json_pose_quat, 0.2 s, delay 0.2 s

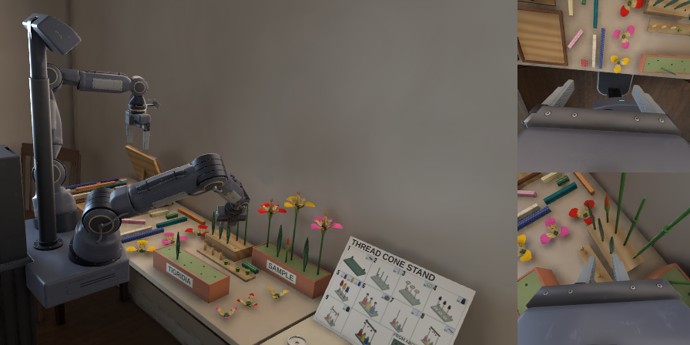R 599 -151 154, 31 57 -76, 87 -49 -1, 30. L 404 188 425, 0 0 -100, 0 -100 0, 110. Base. Camera -552 -1445 925, 68 67 -30, 72 -69 8
{"right": {"position": [0.599, -0.151, 0.154], "rotation": [0.180, -0.809, -0.473, -0.299], "gripper": 0.030}, "left": {"position": [0.404, 0.188, 0.425], "rotation": [0.000, -1.000, 0.000, 0.001], "gripper": 0.110}, "base": [0.000, 0.000, 0.000]}

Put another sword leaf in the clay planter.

{"right": {"position": [0.623, -0.141, 0.139], "rotation": [0.168, -0.823, -0.444, -0.312]}}
